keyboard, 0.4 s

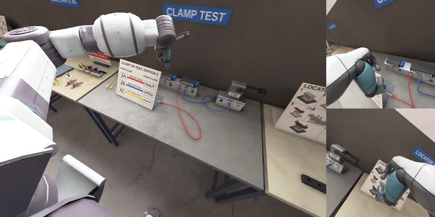R 686 369 277, 13 95 27, 43 -30 85, 11, tips 24 36 134, 26 81 135, 9 55 93. L 10 370 672, 13 99 7, 38 2 -93, 11, tips 24 -36 133, 26 -81 135, 8 -55 93. Base. Head 26 49. Camera 678, 0 75 66, 100 0 0

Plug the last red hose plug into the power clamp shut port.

L> a73 r24 s25 e1
